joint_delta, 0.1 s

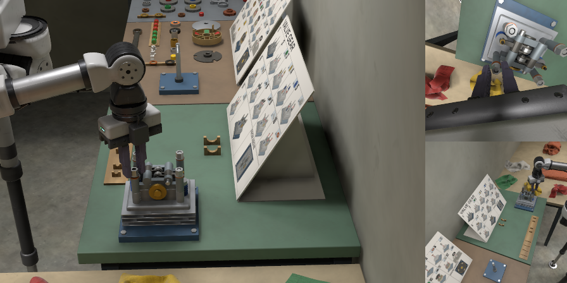R joints 110 101 -73 121 -72 98 -109, 505 -288 142, 0 0 -100, 84 54 0, 20. Torso joints 583. Base. Camera 647 -1443 890, 1 86 -51, 100 -2 -1

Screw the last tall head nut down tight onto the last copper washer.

R500500500500500500501480
